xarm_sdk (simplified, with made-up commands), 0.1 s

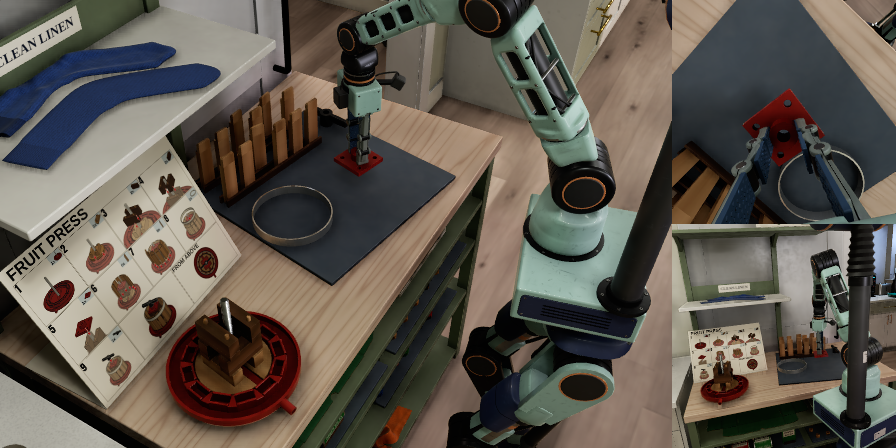R 474 -155 127, 0 -2 -100, -63 78 -1, 31. Base. Camera 155 1094 1108, 21 -70 -68, -96 -28 0
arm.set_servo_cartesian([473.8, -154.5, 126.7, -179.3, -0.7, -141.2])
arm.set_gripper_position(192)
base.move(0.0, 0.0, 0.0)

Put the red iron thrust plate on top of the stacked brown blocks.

arm.set_servo_cartesian([480.7, -103.0, 145.6, -179.8, -0.5, -140.7])
arm.set_gripper_position(3)
base.move(-0.1, 0.2, 0.0)
